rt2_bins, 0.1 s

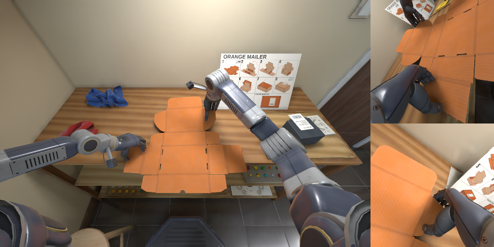R 608 -111 880, -29 6 -96, 94 -17 -29, 63, tips 15 9 124, 21 89 125, 4 85 125, -12 86 122, -27 88 110. L 423 225 816, 2 1 -100, -67 74 -1, 62, tips 14 -5 124, 21 -81 125, 4 -83 125, -12 -86 122, -27 -88 109. Base. Head 0 50. Camera 105 -2 1414, 64 0 -77, 0 -100 0

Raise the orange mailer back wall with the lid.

0 116 127 142 127 123 133 93 128 128 128 128 128 128 128 128 128 128 128 128 128 128 128 128 128 128 128 128 128 92 128 128 128 129 127 128 128 128 128 128 128 128 128 128 128 128 128 128 128 128
